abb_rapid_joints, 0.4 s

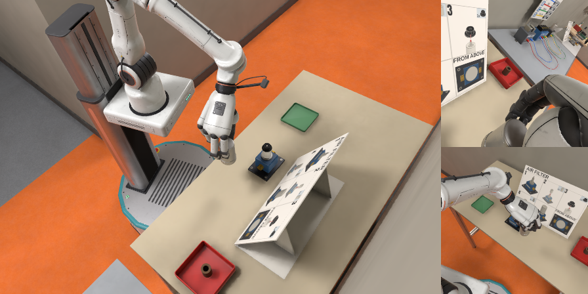R joints 7 1 120 -63 73 84, 493 -180 197, -2 0 -100, 1 -100 0, 44, tips 21 32 176, 34 98 178, 9 98 178, -14 60 80, -31 59 73. Torso joints 546. Base. Camera 809 -790 1103, -29 53 -80, 92 38 -9
MoveAbsJ [6.5,1.1,120.3,-62.8,73.0,84.2], vmax, fine, tool0;
g_MoveTo 44.1;
Set_thumb [21.4,32.2,176.2];
Set_index [33.9,97.6,178.1];
Set_middle [8.5,97.6,177.9];
Set_ring [-14.0,60.0,80.1];
Set_little [-31.2,59.5,72.7];
Set_torso [546.1];
Set_base [0.0,0.0,0.0];

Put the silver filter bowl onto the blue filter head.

MoveAbsJ [4.4,-2.0,119.7,-60.4,64.8,72.4], vmax, fine, tool0;
g_MoveTo 29.4;
Set_thumb [23.5,52.9,171.5];
Set_index [32.2,86.0,175.6];
Set_middle [8.1,88.3,175.2];
Set_ring [-15.0,61.7,79.2];
Set_little [-30.7,59.5,72.6];
Set_base [-0.1,0.0,0.0];
